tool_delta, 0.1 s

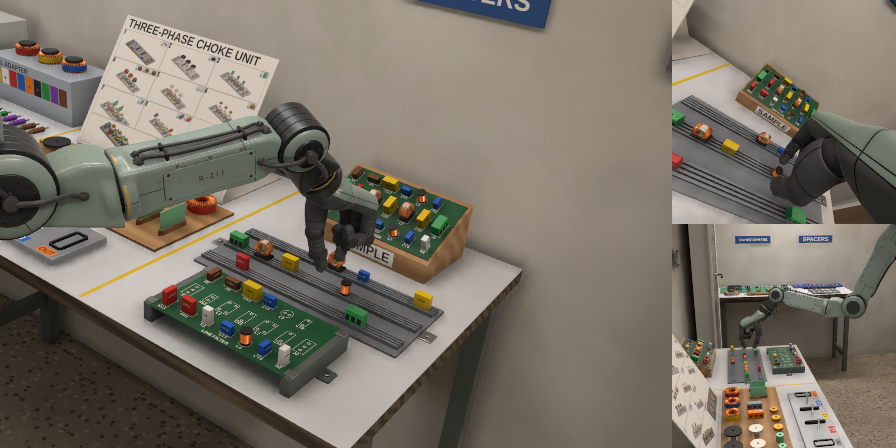R 58 545 982, 2 100 2, 66 -3 75, 11, tips 19 35 149, 21 78 151, 8 52 89, -13 48 79. Base. Camera 628, 5 45 89, 99 -12 0

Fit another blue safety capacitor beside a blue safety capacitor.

R495543512499500500499t500500500i500500500m500500500r500500500 B500500500
